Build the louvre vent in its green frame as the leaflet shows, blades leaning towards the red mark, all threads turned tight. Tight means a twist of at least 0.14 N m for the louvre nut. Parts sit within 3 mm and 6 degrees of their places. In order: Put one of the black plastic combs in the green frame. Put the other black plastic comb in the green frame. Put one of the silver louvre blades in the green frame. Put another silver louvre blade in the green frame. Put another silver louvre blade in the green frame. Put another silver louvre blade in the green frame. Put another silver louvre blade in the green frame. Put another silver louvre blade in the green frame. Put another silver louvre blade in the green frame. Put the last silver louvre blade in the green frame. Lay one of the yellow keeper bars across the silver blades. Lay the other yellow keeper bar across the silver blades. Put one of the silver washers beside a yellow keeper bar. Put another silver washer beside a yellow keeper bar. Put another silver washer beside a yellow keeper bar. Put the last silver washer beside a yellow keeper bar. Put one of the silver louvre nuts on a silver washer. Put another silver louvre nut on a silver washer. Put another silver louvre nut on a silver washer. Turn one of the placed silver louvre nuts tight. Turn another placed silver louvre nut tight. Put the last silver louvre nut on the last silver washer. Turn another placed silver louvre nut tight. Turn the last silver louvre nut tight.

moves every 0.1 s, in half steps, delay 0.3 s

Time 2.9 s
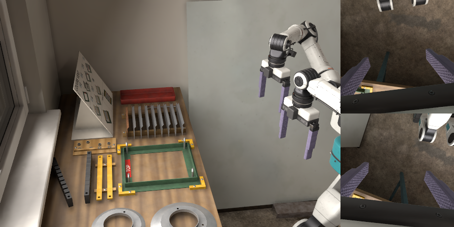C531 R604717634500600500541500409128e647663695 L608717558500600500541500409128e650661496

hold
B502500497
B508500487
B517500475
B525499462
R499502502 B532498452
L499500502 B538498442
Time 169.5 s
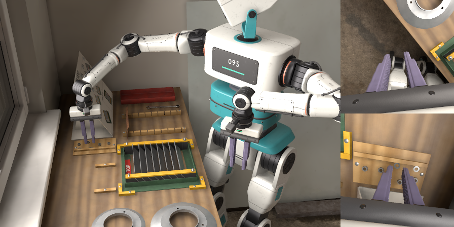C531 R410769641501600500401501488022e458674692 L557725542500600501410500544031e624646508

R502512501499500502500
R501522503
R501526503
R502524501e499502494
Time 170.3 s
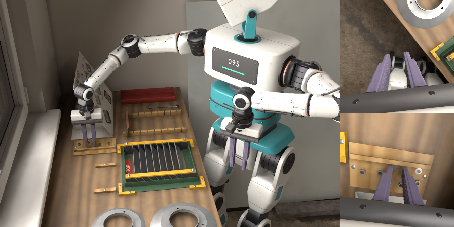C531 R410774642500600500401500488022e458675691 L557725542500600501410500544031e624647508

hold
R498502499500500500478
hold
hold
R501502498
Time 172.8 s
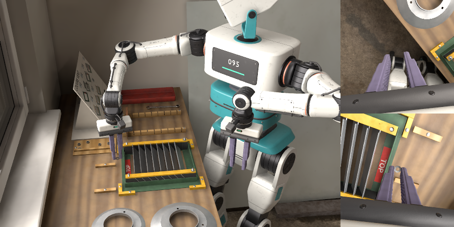C531 R449756592499600500405500468015e454674665 L557725542500600501410500544031e624647508

R509518487498494499500
hold
hold
hold
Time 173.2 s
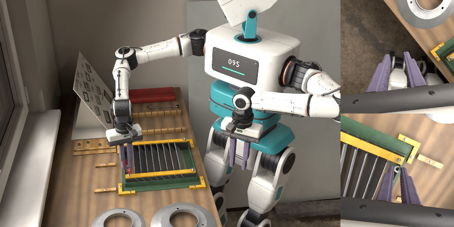C531 R456758582500600500407500463015e455676656 L557725542500600501410500544031e624646508

R503502492
R505506484
R505510484
R501514491
R499514497
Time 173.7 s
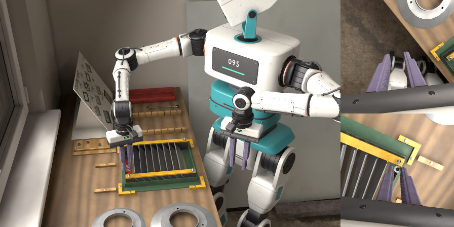C531 R457759581500600499407500463015e455676654 L557725542500600501410500544031e624646508

R498512499
R500512500
R500514500
hold
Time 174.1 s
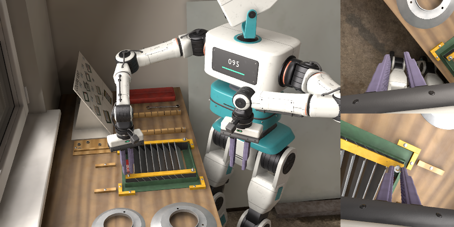C531 R457761580500600500407500463015e456677653 L557725542500600501410500544031e624646508

R500502500
hold
hold
R500500500502500501510
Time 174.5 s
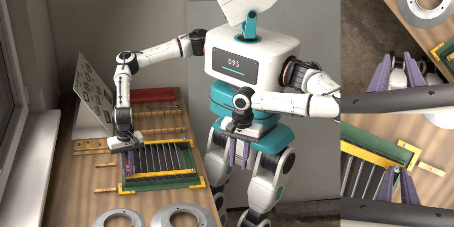C531 R457764579500600500407500463015e456678653 L557725542500600501410500544031e624646508

R500500500502500501507
hold
hold
R500490500
R500474500
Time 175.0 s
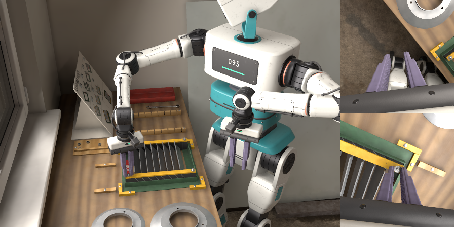C531 R457764579500600500407500463025e456678652 L557725542500600501410500544031e624646508

R487466513
R463470538500504500500
R440480564500506500500
R422492580500508500500e493480574
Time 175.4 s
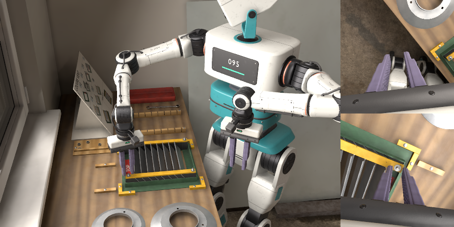C531 R457761579500600500407500463022e456677653 L557725542500600501410500544031e624646508

R415500588500508500500
R411502590500508500500
R412502591501510498500
R412502591501510498500
